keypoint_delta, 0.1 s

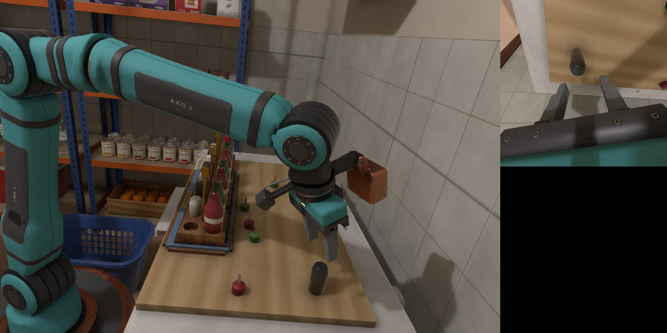R 165 347 478, 30 94 13, -39 0 92, 50. Camera 472, 4 39 92, 100 -9 0

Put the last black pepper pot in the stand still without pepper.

R504520494501500498501501498
